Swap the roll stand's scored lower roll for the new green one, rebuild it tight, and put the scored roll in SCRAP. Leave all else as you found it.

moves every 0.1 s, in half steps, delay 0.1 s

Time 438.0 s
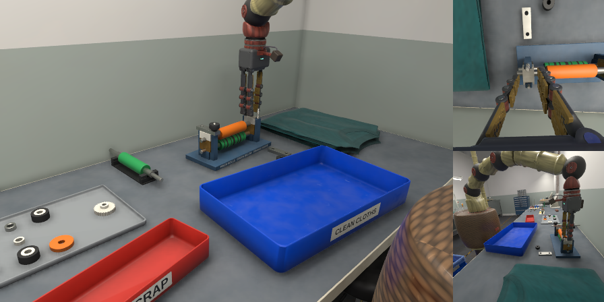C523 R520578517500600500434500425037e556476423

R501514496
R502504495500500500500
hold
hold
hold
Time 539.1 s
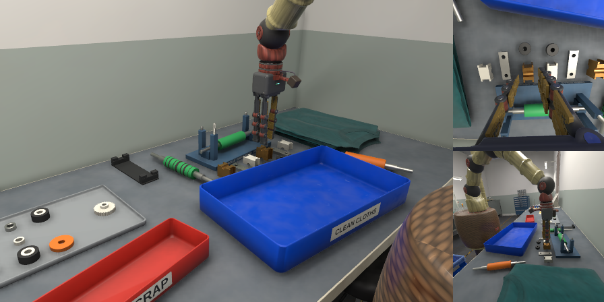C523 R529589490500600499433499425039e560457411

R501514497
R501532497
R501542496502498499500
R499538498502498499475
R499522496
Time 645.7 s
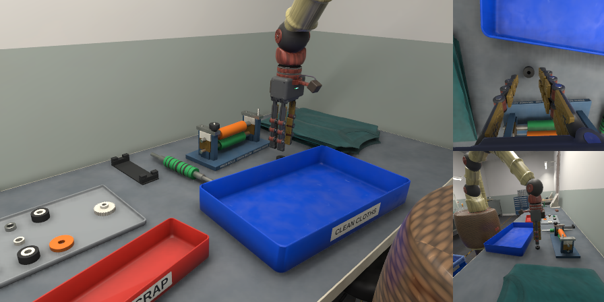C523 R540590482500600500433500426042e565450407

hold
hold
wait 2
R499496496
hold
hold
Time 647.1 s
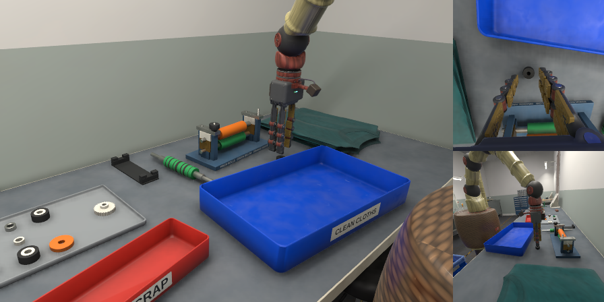C523 R540593482500600500433500426042e565452408

R501538496
R499530498500500500474
R499516498
hold
hold
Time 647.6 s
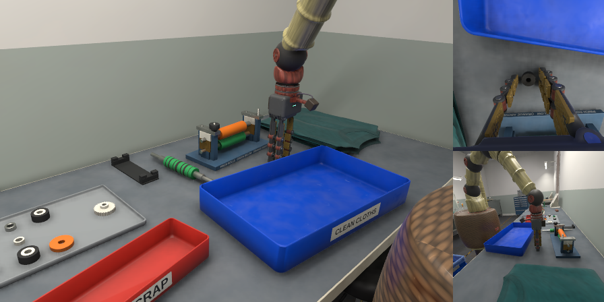C523 R540601482500600500433500426042e564458411

R501496496
hold
hold
hold
hold
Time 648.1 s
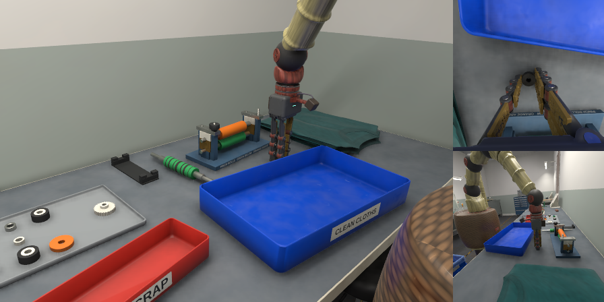C523 R540601482500600500433500426026e564458411

hold
R501474497
R501446497
R499410498
R499390496
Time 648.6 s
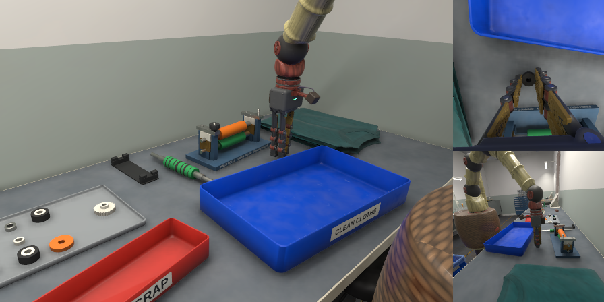C523 R540595482500600500433500426025e565455409

R499378498
R500380500500498500500
R497400503500492500500
R494424513498480501500
R487454524497448499500
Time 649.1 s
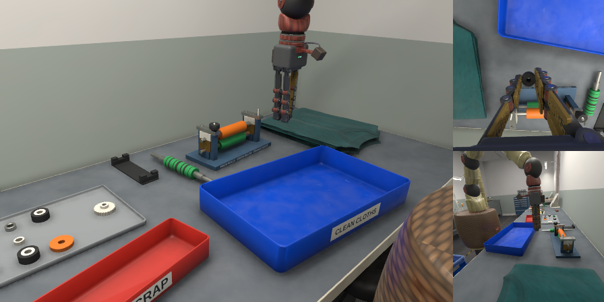C523 R540568482499600501436500423025e568439400

R483478536499414498500
R477492542502392499500
R476496545503388501500
R476496545501388502500
R476496545500388500500
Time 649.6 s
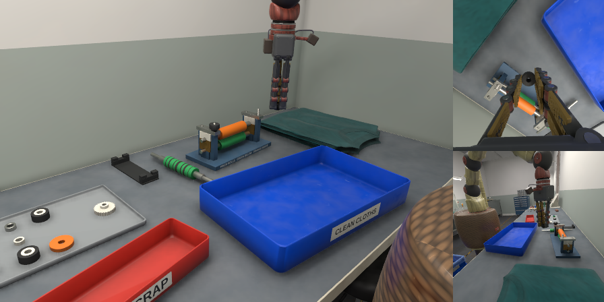C523 R535564493500600499511499401025e565443404

R476496547503388501500
R476496547503388501500
R476496545503388501500
R476496545503388501500
R479502542503388501500
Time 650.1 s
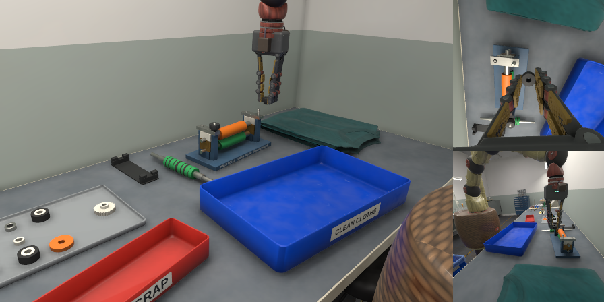C523 R528564505500600499589500454025e562454412

R481506537502396499500
R487518524502430499500
R492524513500468500500
R497520503
hold
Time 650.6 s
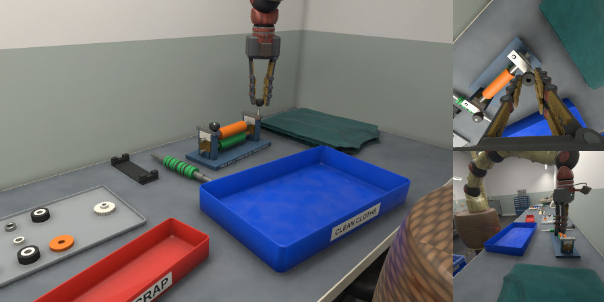C523 R525569513500600499599500514025e559465418

hold
hold
hold
hold
R499502498
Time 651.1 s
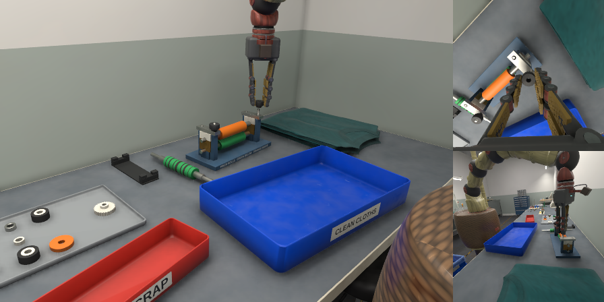C523 R525569513500600499599500513025e559466419

R499506496503500501500
R499512496
R499512496
R499516496
R499518496
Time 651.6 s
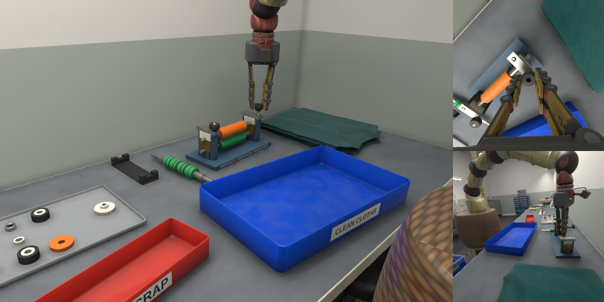C523 R524572513500600500599500513025e559466419

hold
R499502498
hold
hold
R499500498500550500500
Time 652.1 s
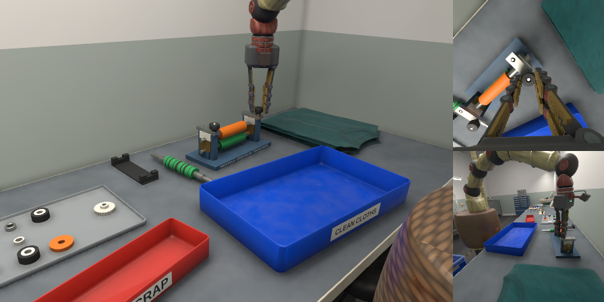C523 R524574513500600500599500513025e558468420

R499500498500600500500
R499500498501626502500
R499500498501628502500
R499500498500628500500
R499500498501630502500
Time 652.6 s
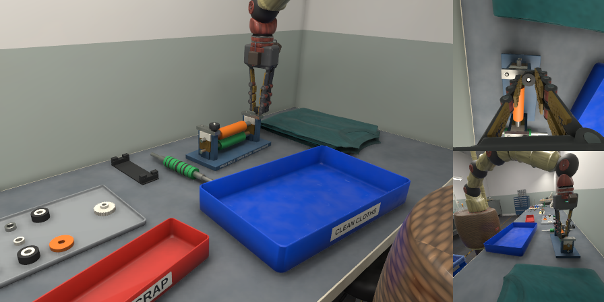C523 R524574513500600500574500432025e558469420

R499500496501630502500
R499500496501628502500
R501500496500628500500
R501500496500630500500
R501500496501630502500
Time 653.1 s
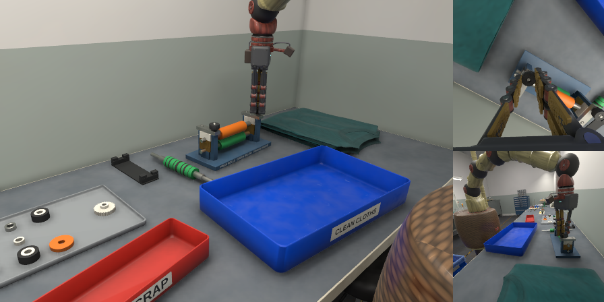C523 R524575513500600500472500404025e558469420

R501500496501628502500
R501500496500628500500
R501500496500630500500
R499500496500630500500
R499500496500630500500
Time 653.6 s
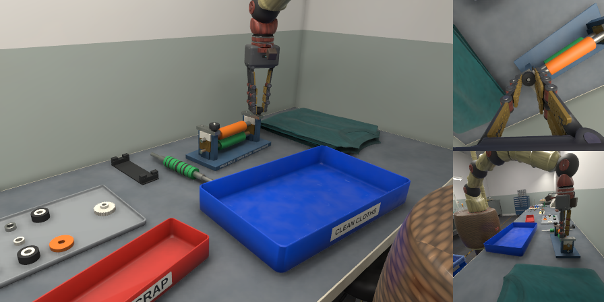C523 R525575513500600500401500484025e558469420

R499500496500628500500
R499500496500628500500
R499500496500628500500
R499500496500630500500
R499500496500630500500
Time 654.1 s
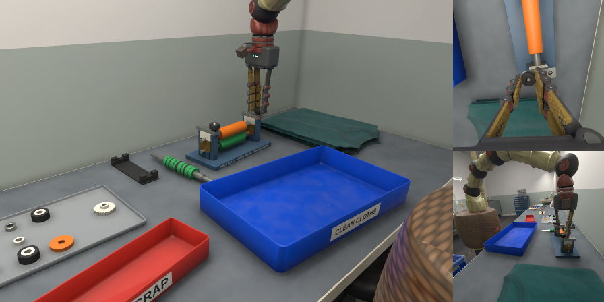C523 R525575513500600500441500581025e558469420

R499500496501630502500
R499500496501628502500
R497500497500620500511
R497498497500582500500
R497496497501538502500
